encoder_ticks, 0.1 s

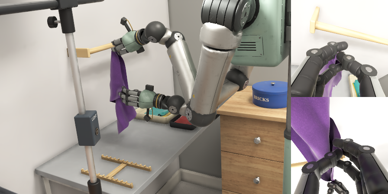R joints 20 1 -80 82 71 -8 -78, 569 100 1006, 98 13 15, -13 99 1, 0, tips 0 -3 143, 23 -3 143, 0 11 150, -23 -5 143. L joints 14 -6 -34 131 56 -64 62, 603 64 1194, 94 -18 -27, -12 -96 25, 0, tips 0 3 143, 23 5 143, 0 -12 149, -23 7 143. Torso joints 815. Base. Camera -246 1092 1393, 55 -78 -31, -83 -55 -9
2275,2057,1135,2976,2858,1952,1164,0,0,-3,143,23,-3,143,0,11,150,-23,-5,143,2213,1983,1659,3537,2682,1323,2757,0,0,3,143,23,5,143,0,-12,149,-23,7,143,815,0,0,2048

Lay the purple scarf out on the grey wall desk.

2278,2093,1125,3023,2851,1941,1140,0,0,8,137,23,-3,143,0,-6,142,-23,-5,143,2216,1979,1657,3536,2698,1324,2750,0,0,-9,137,23,5,143,0,3,143,-23,7,142,815,0,0,2048
